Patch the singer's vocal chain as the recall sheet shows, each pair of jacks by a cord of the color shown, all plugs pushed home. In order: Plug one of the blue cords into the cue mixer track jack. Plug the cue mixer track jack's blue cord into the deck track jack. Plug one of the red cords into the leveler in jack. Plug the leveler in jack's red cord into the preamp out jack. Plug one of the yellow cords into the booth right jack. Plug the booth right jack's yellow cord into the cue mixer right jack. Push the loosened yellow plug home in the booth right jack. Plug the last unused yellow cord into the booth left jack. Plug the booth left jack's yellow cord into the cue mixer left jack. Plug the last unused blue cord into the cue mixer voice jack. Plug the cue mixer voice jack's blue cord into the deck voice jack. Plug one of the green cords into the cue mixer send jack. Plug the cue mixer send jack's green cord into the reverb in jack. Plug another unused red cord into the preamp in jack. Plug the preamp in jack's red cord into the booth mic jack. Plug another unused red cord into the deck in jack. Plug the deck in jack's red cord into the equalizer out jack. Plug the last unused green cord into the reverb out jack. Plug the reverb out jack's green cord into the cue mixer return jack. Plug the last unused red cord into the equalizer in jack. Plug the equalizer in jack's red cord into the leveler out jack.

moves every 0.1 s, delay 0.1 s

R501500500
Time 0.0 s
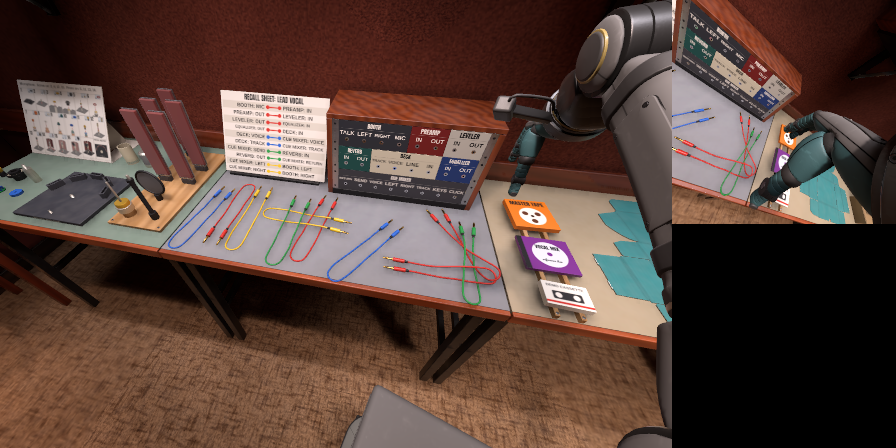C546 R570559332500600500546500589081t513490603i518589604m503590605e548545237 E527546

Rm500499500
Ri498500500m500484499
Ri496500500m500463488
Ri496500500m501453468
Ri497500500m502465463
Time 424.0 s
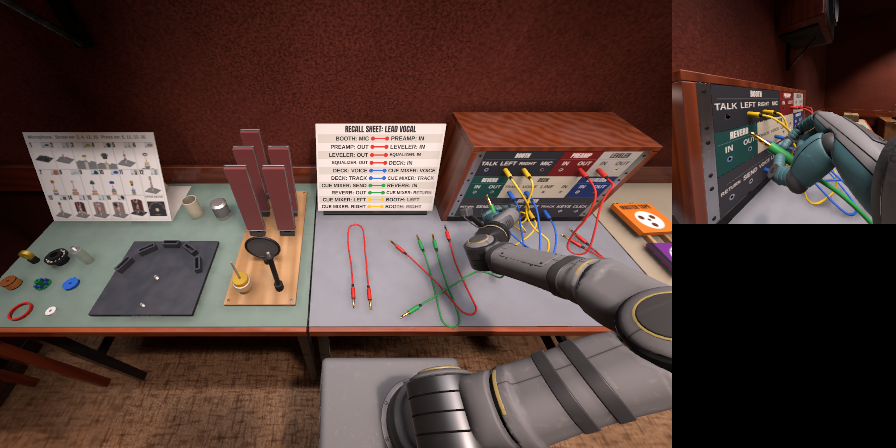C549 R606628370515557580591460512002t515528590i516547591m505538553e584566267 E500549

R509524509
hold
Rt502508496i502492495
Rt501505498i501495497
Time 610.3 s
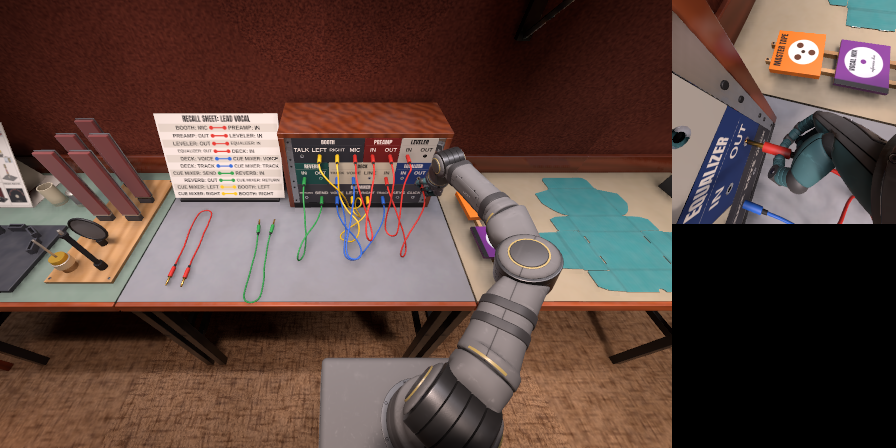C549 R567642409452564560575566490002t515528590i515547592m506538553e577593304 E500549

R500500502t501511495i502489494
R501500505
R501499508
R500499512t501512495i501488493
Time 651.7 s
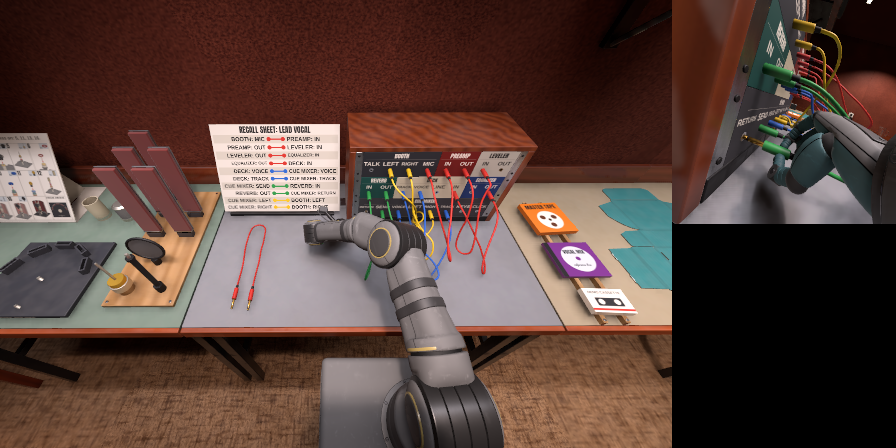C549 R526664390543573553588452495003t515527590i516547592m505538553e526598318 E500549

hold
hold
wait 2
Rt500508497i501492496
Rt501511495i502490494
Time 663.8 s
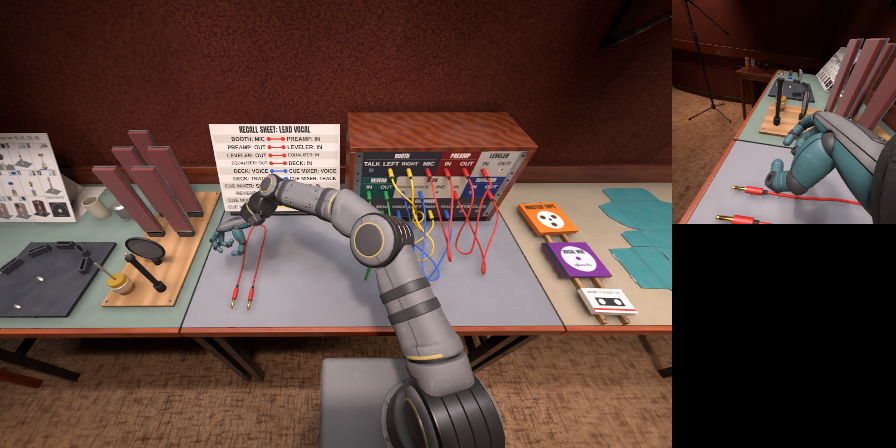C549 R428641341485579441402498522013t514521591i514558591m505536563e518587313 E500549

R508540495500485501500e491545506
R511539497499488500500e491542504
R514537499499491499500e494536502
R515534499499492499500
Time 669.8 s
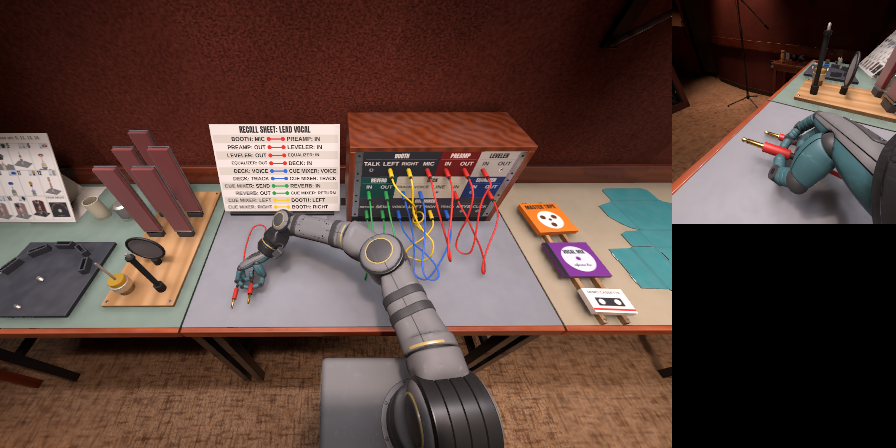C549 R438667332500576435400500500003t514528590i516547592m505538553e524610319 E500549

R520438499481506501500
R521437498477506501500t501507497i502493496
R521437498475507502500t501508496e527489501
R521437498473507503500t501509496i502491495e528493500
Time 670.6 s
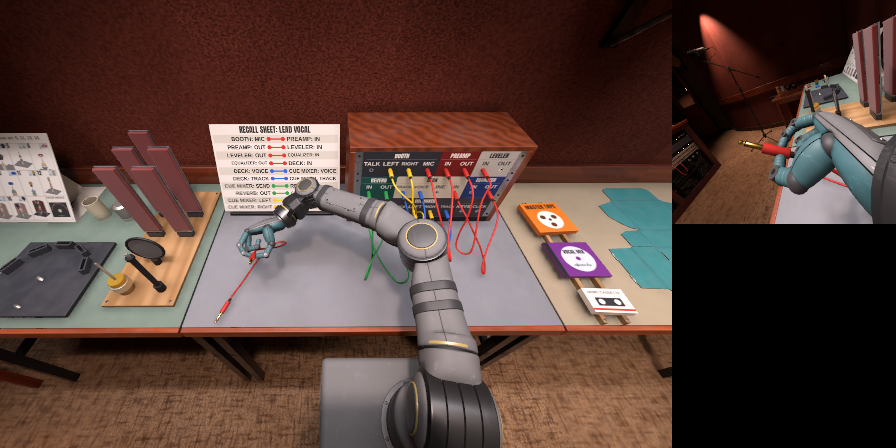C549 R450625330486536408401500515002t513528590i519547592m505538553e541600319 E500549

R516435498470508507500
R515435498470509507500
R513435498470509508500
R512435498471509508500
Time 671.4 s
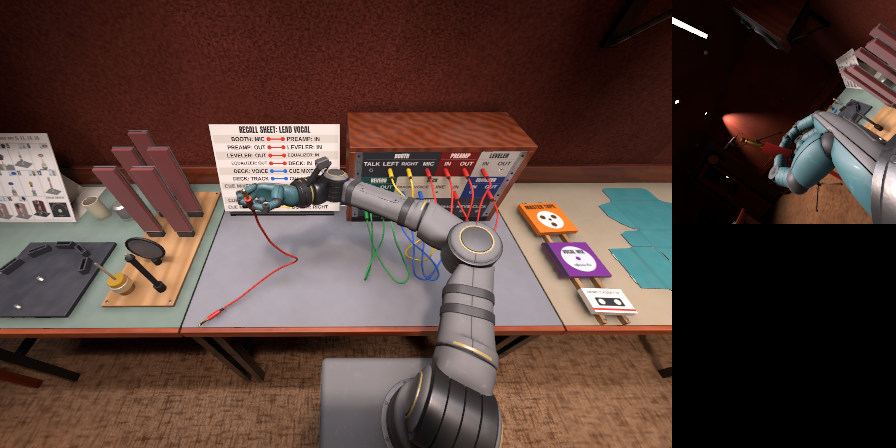C549 R458581329467470410406500534002t514528590i517547592m505538553e561598315 E500549

R510434498480506509500
R509434499482506508500
R509434499487504506500
R509434499492503504500
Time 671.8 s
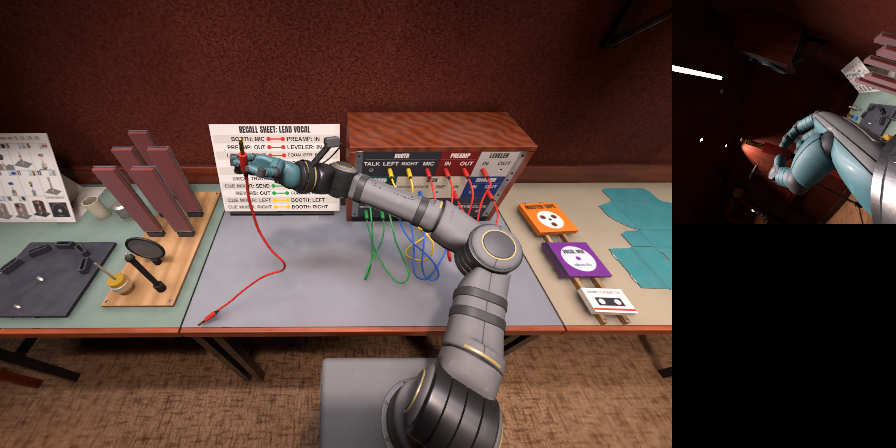C549 R461558329465447423409500541002t514528590i517547592m505538553e566596312 E500549

R510433498496501502500
R510434498
R509441499
R507450499
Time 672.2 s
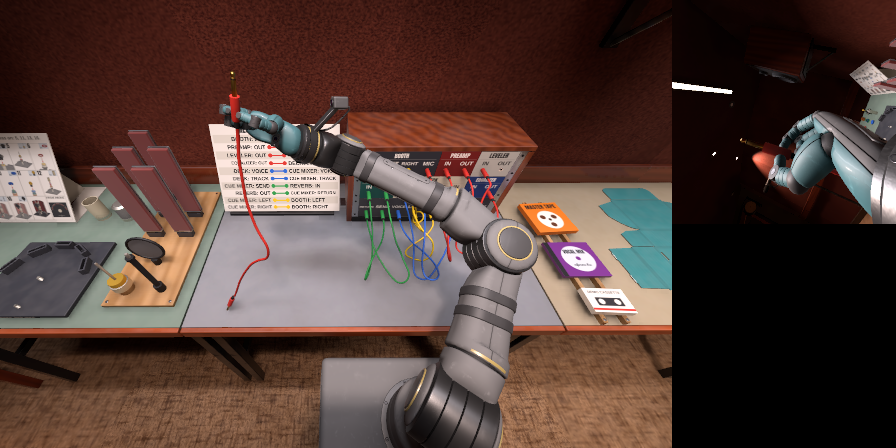C549 R463537329465441427410500543002t514528590i517547592m505538553e566588309 E500549

R505462500
R504471500
R503481500
R503488500
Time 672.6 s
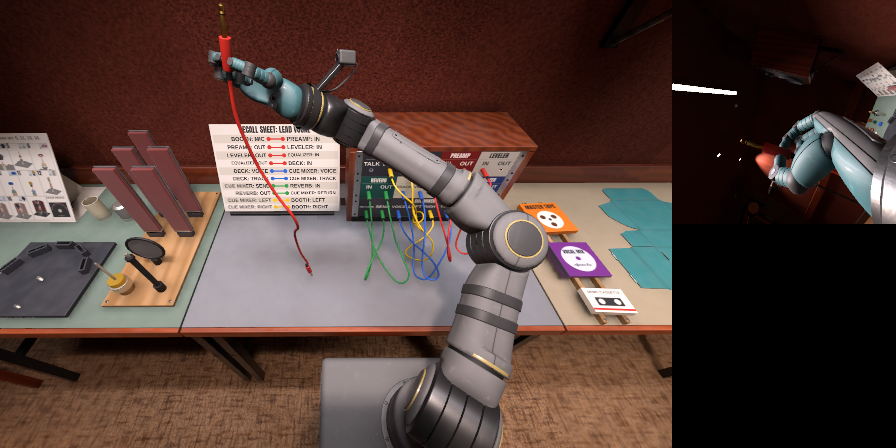C549 R465523329465441427410500543002t514528590i517547592m505538553e564580307 E500549

R502494500
R501497500
hold
hold
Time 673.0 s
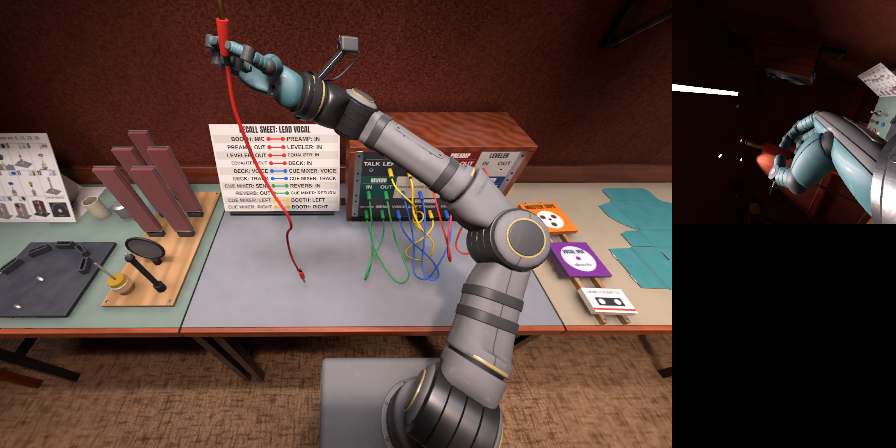C549 R466520328465440428410500543002t514528590i517547592m505538553e564579306 E500549

hold
hold
hold
hold
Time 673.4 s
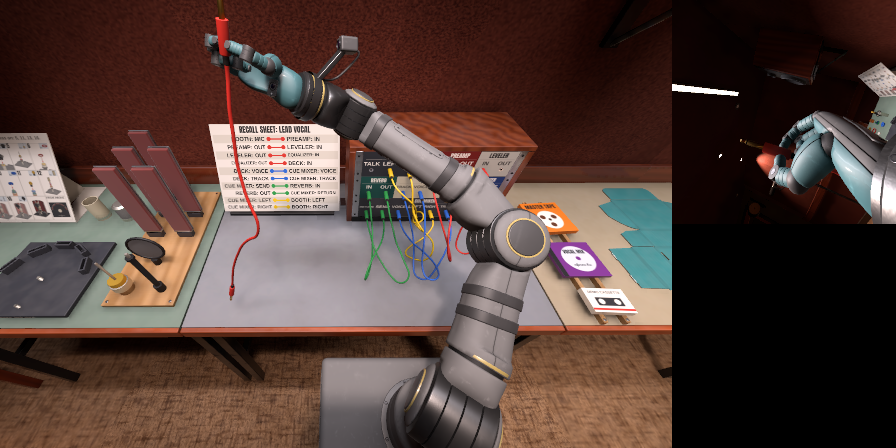C549 R466519328465440428410500543002t514528590i517547592m505538553e563579306 E500549

hold
hold
hold
R501499500
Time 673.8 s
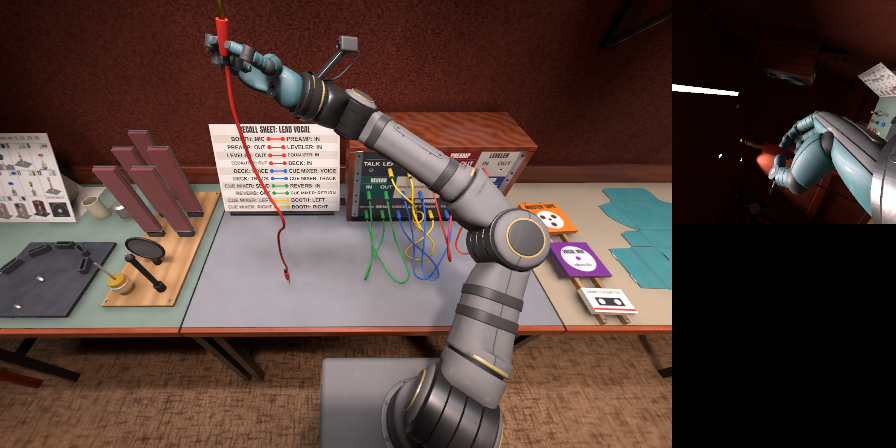C549 R466520328465440428410500543002t514528590i517547592m505538553e563579306 E500549

hold
hold
hold
hold
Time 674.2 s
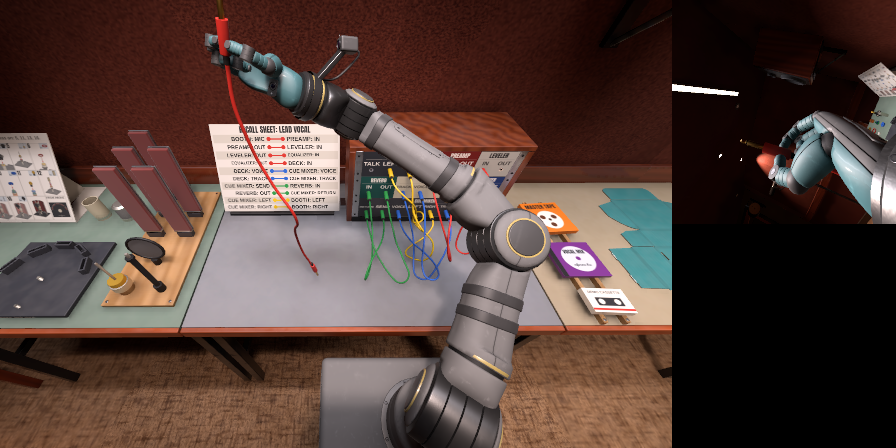C549 R466519328465440428410500543002t514528590i517547592m505538553e563579306 E500549

hold
hold
hold
hold
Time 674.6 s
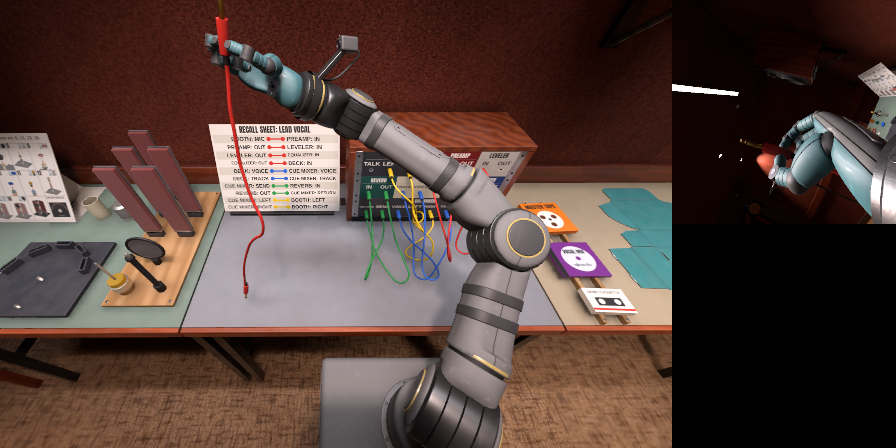C549 R466519328465440428410500543002t514528590i517547592m505538553e564579306 E500549

hold
hold
hold
hold
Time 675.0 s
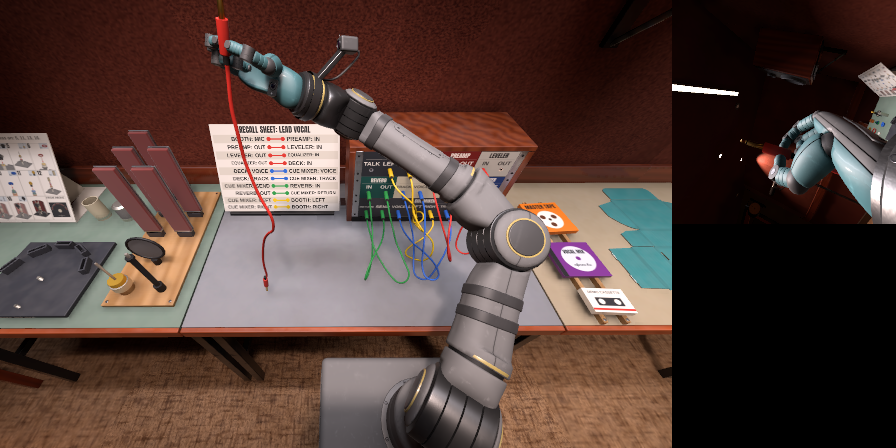C549 R466519328465440428410500543002t514528590i517547592m505538553e564579306 E500549

hold
hold
hold
hold
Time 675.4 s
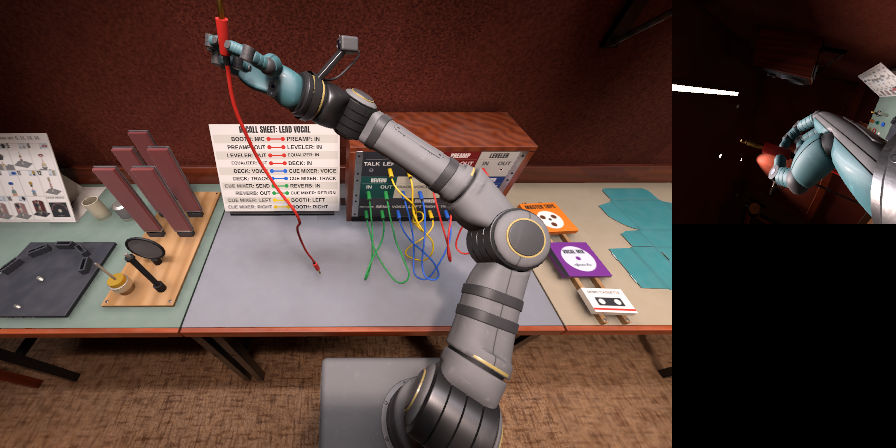C549 R466519328465440428410500543002t514528590i517547592m505538553e563579306 E500549

hold
hold
hold
hold
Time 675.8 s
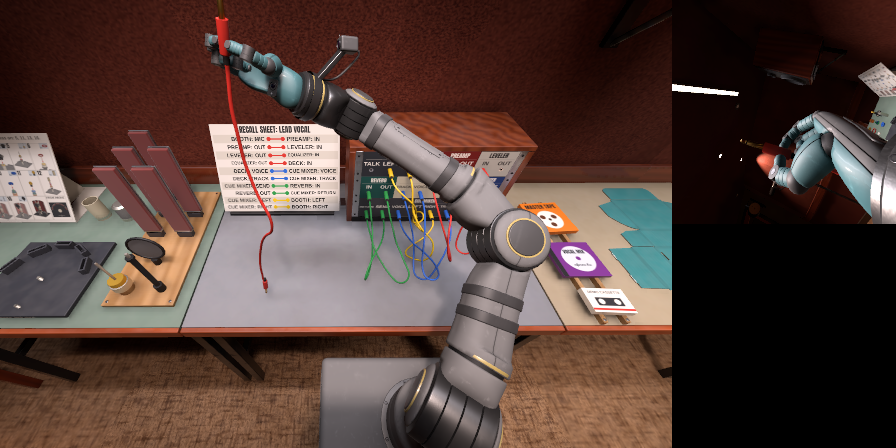C549 R466519328465440428410500543002t514528590i517547592m505538553e564579306 E500549

hold
hold
hold
hold
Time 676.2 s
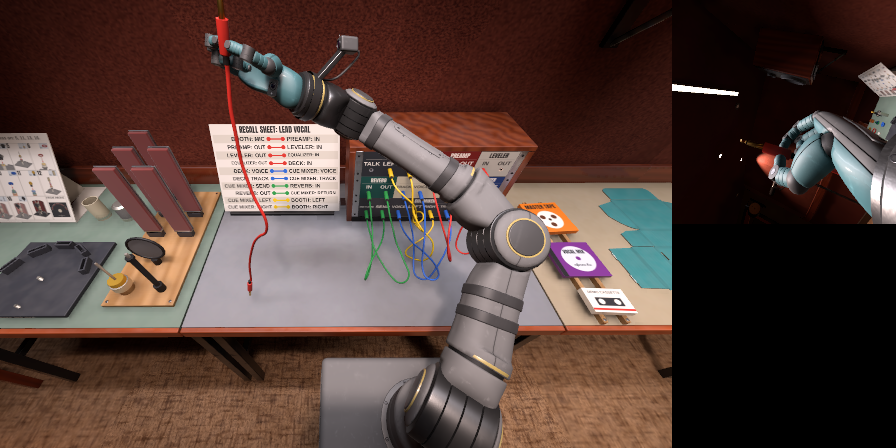C549 R466519328465440428410500543002t514528590i517547592m505538553e564579306 E500549

hold
hold
hold
hold
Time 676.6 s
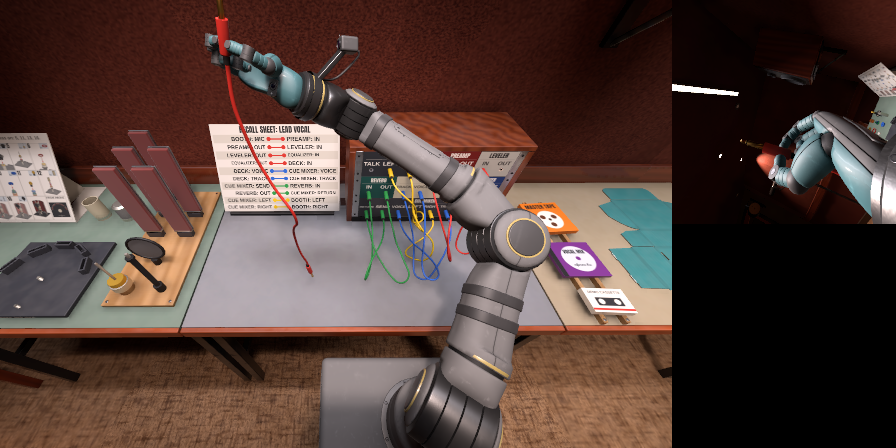C549 R466519328465440428410500543002t514528590i517547592m505538553e563579306 E500549

hold
hold
hold
hold
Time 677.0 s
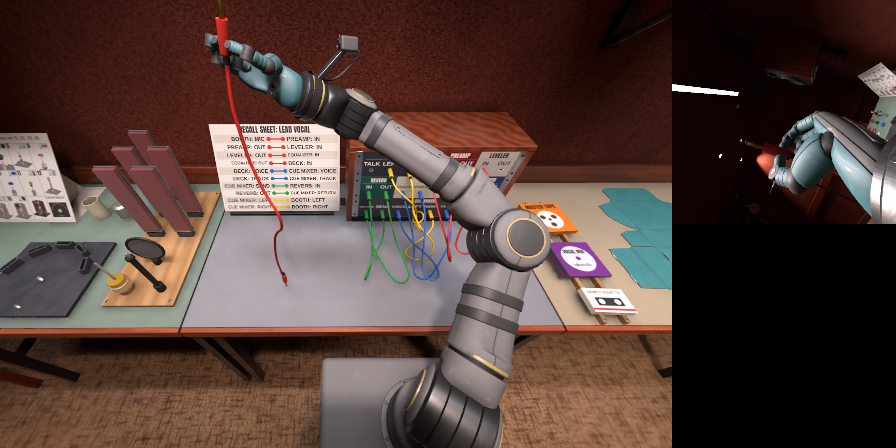C549 R466519328465440428410500543002t514528590i517547592m505538553e564579306 E500549

hold
hold
hold
hold
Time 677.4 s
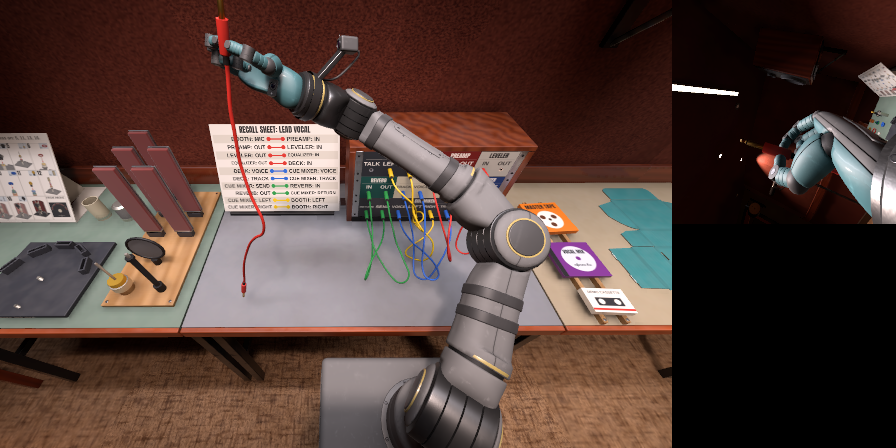C549 R466519328465440428410500543002t514528590i517547592m505538553e564579306 E500549

hold
hold
hold
hold
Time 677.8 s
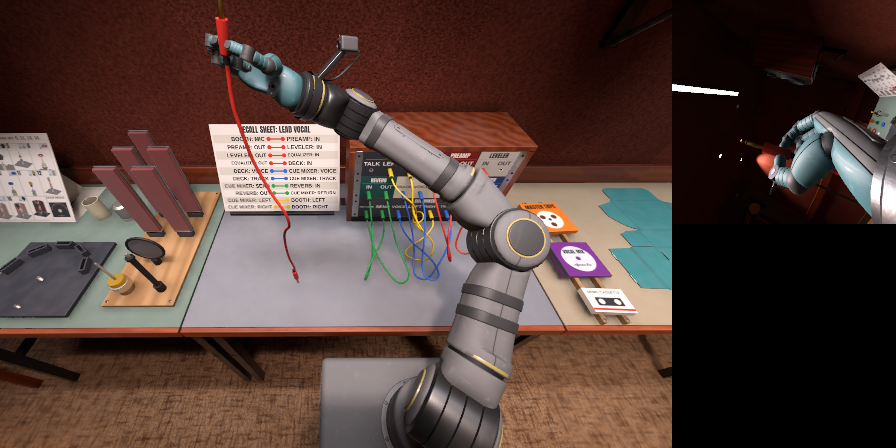C549 R466519328465440428410500543002t514528590i517547592m505538553e564579306 E500549

hold
hold
hold
hold
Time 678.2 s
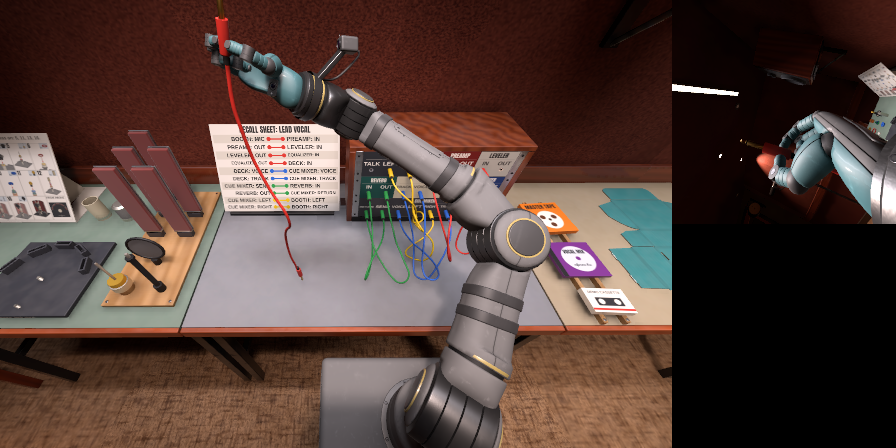C549 R466519328465440428410500543002t514528590i517547592m505538553e564579306 E500549

hold
B498494500
B495484500
B492470500
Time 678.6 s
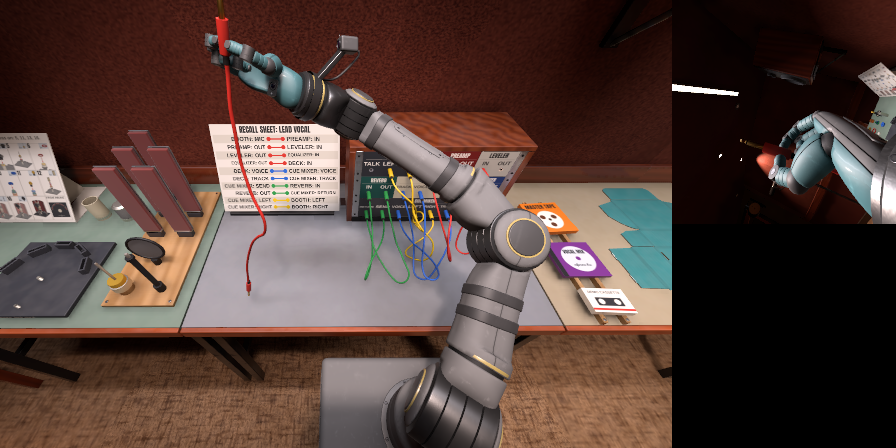C549 R466519328465440428410500543002t514528590i517547592m505538553e564579306 E500549

B488458500
Rt502510495i501491495 B485448501
Rt502507497i500494497 B483440501
Rt502505498i499496498 B482436500
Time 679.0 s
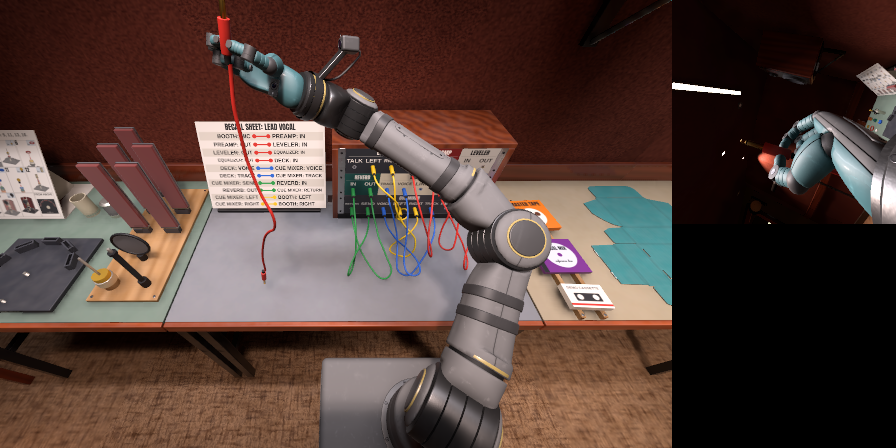C549 R466519328466440428410500543002t514528590i517547592m505538553e564579306 E500549

B482434500
B482435500
Ri501495497 B483439501
B484446501
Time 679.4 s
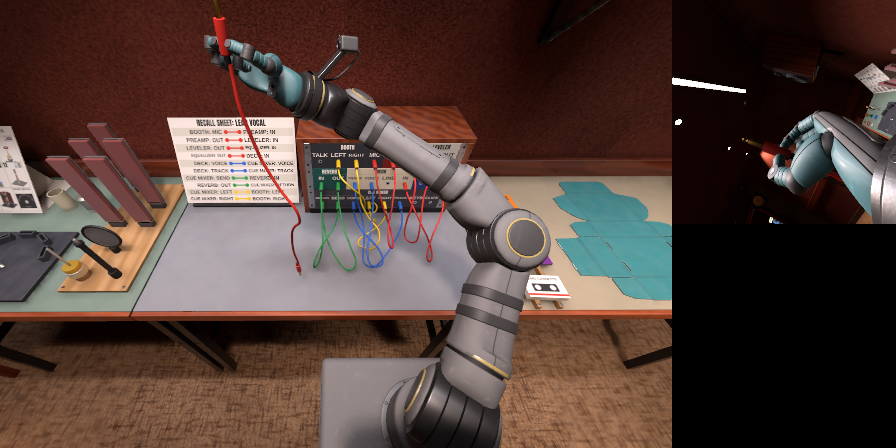C549 R466519328465440428410500543003t515528590i516547592m505538553e563579306 E500549

B487456501
B491467500
B495481500
hold
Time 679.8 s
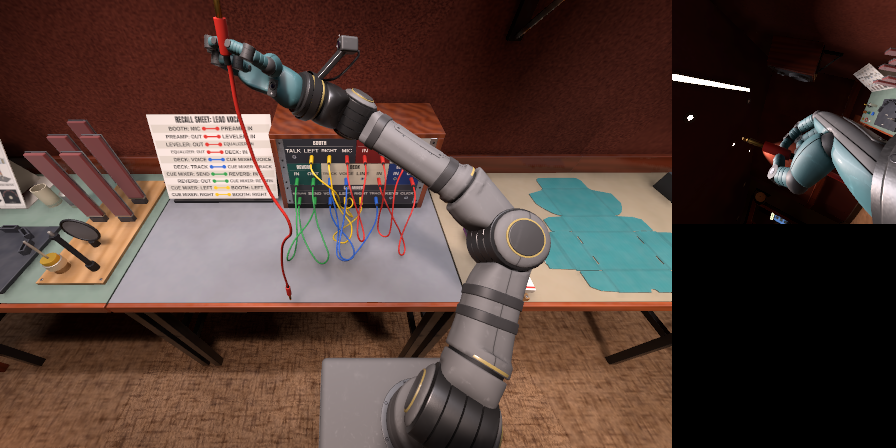C549 R466519328466440428410500543003t515528590i516547592m505538553e563579307 E500549

hold
hold
hold
hold
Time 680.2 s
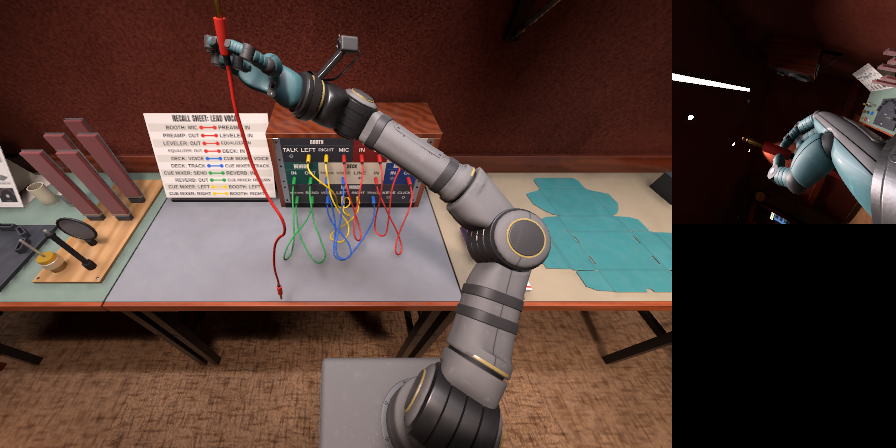C549 R466519328465440428410500543003t515528590i516547592m505538553e564579306 E500549

hold
Rt500506498
hold
hold
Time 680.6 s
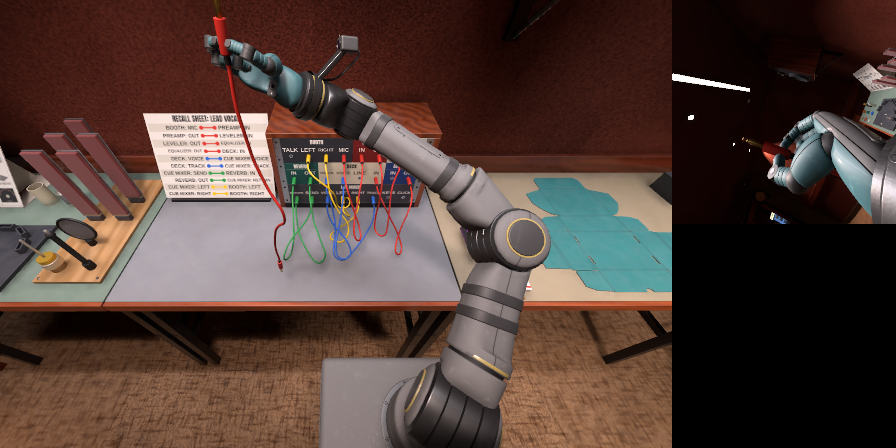C549 R466519328465440428410500543003t514528590i516547592m505538553e564579306 E500549

hold
hold
hold
hold
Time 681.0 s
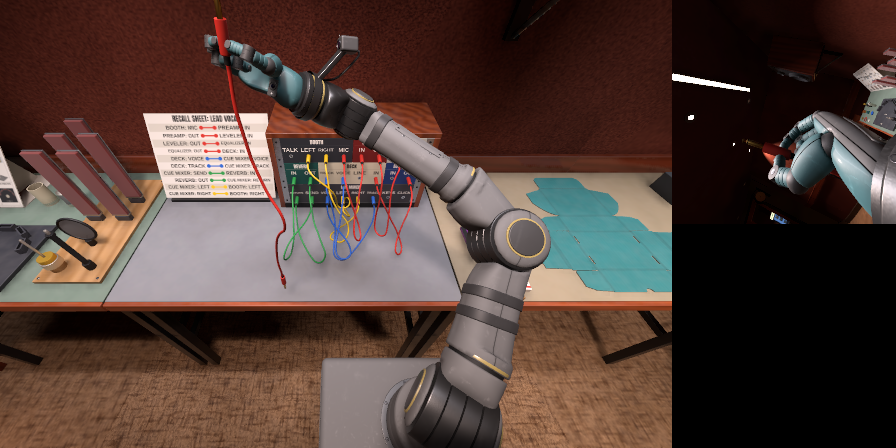C549 R466519328465440428410500543003t514528591i516547592m505538553e563579306 E500549

R502499500
R503500501
R506500502
R508500503
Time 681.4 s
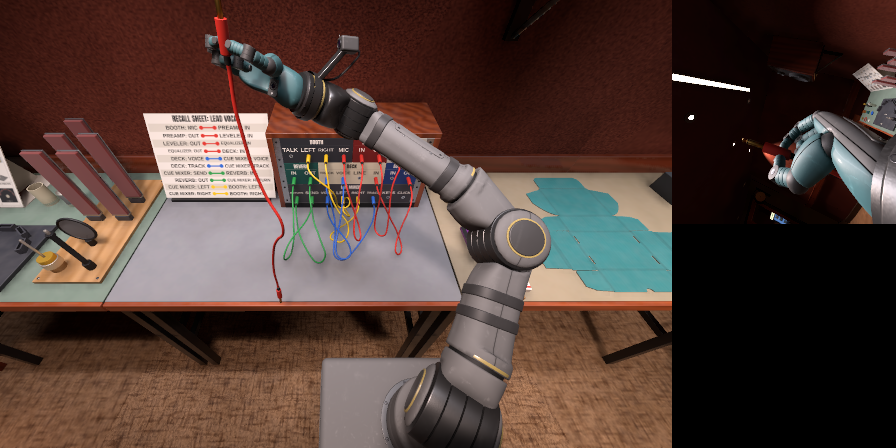C549 R466519328465440428410500543003t514528591i516547592m505538553e564579306 E500549

R512500504
R515500505
R517501505
R519502506
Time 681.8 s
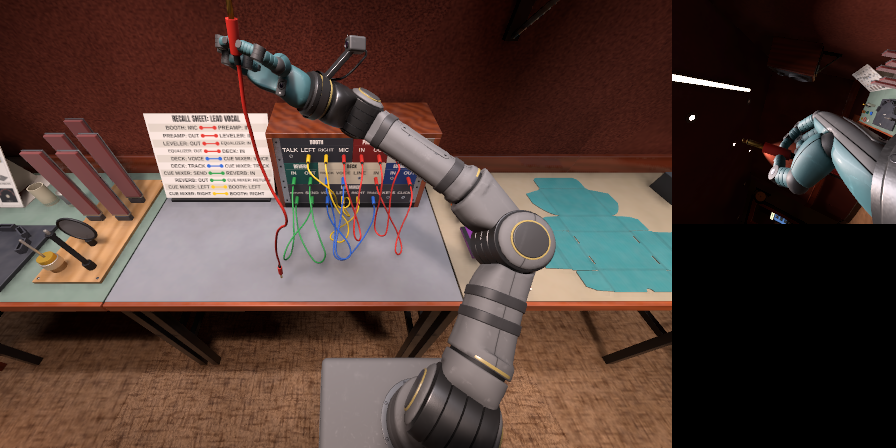C549 R469520330465440428410500543003t514528591i516547592m505538553e565579306 E500549

R520503506
R520504507
R520506507
R520507507
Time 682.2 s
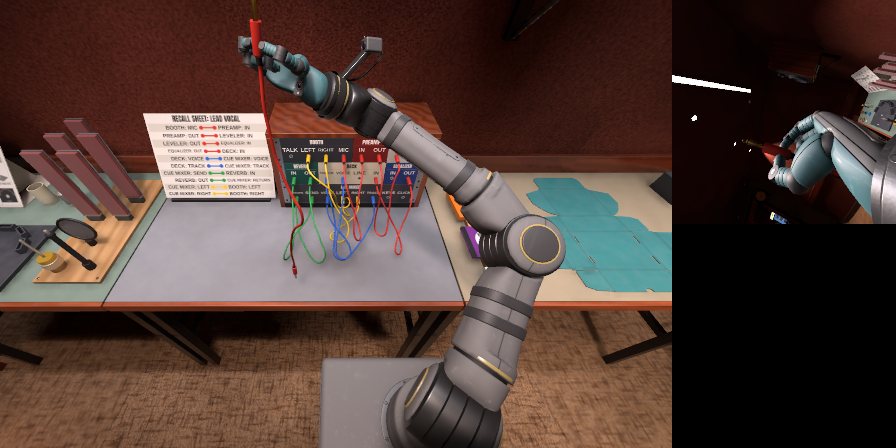C549 R475521332465440428410500543003t514528591i516547592m505538553e569580304 E500549

R519509507
R518510506
R515511505
R512513503
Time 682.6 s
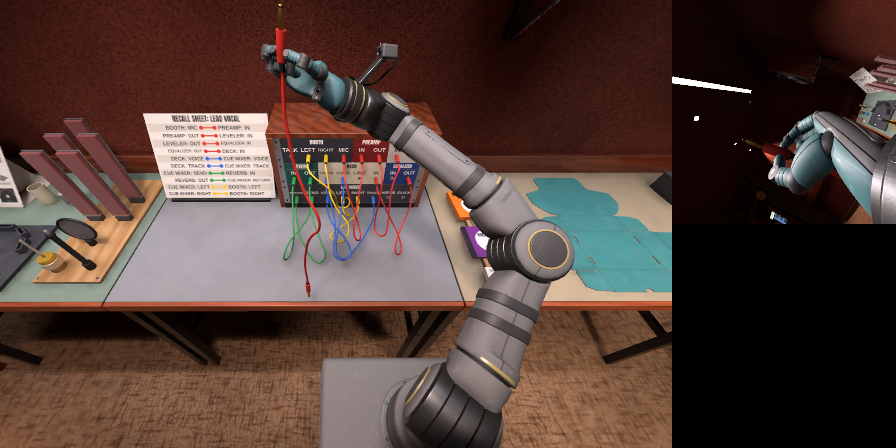C549 R481523334465440428410500543003t514528591i516547592m505538553e572582303 E500549

R509515503
R507517503
R507517505
R509516509
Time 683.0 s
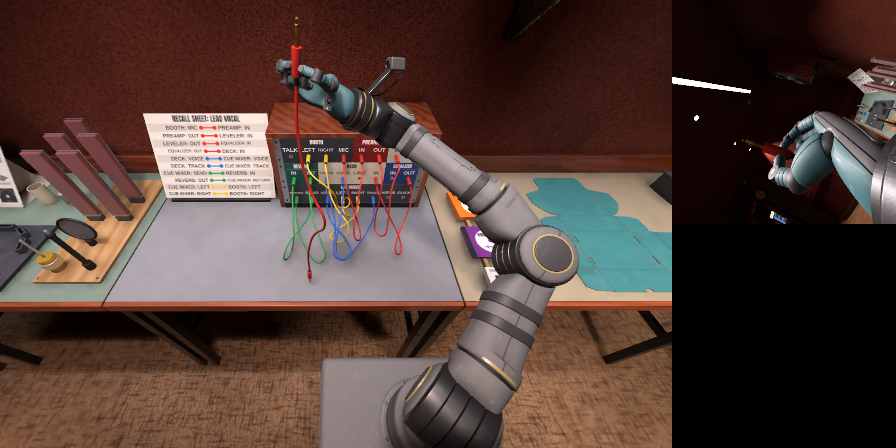C549 R484528335465440428410500543003t514528591i516547592m505538553e575584302 E500549

R514520515501501499500t500506497
R520526521502502498500
R526533525504506495500
R531536526506510492500
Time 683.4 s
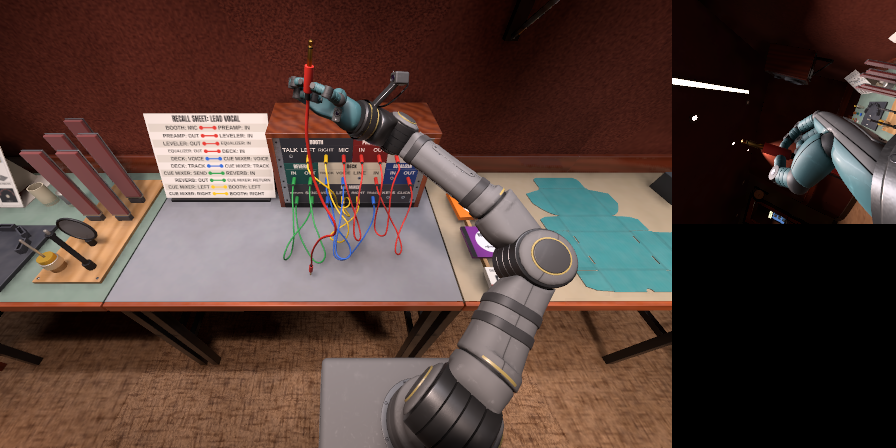C549 R488535339464441428410500544003t513528590i516547592m505538553e576587302 E500549

R532536524508514488500
R533533520508516486500t501506497i501494497
R531530516507516485500t501508496i501493496
R530528513506516485500t501509496i501492496
